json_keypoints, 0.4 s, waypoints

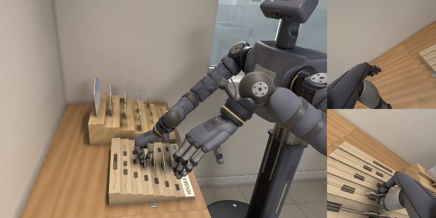R 590 -38 889, 0 0 -100, 93 -37 1, 0, tips 13 38 125, 24 49 125, 6 54 125, -10 43 56, -22 42 51. L 556 352 1163, 0 0 -100, -100 0 0, 96, tips 15 12 123, 21 -106 124, 4 -106 125, -13 -107 122, -28 -104 102. Base. Camera 807 781 1549, -30 -84 -45, -95 31 6
{"right": {"points": [589.1, -37.8, 1008.6, 580.3, -34.6, 888.6, 598.9, -42.1, 888.7], "thumb": [13.5, 37.6, 124.7], "index": [23.6, 49.4, 125.3], "middle": [6.0, 53.8, 124.8], "ring": [-10.0, 43.0, 56.1], "little": [-21.9, 41.9, 50.6]}, "left": {"points": [556.3, 352.3, 1283.3, 498.3, 352.3, 1163.4, 614.3, 352.2, 1163.3], "thumb": [15.1, 12.0, 123.1], "index": [21.1, -105.7, 124.2], "middle": [4.0, -106.2, 125.3], "ring": [-12.5, -106.9, 121.5], "little": [-28.1, -104.4, 102.2]}, "base": [0.0, 0.0, 0.000]}

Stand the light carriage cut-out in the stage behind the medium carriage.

{"right": {"points": [588.5, -37.3, 1024.2, 572.4, -31.3, 904.1, 605.0, -44.4, 904.2], "thumb": [14.3, 29.3, 124.8], "index": [23.6, 62.5, 126.1], "middle": [6.0, 63.6, 124.8], "ring": [-10.0, 42.0, 58.1], "little": [-21.9, 40.9, 51.6]}, "left": {"points": [556.7, 352.4, 1283.2, 498.6, 352.4, 1163.2, 614.6, 352.4, 1163.1]}, "base": [0.1, 0.0, 0.000]}
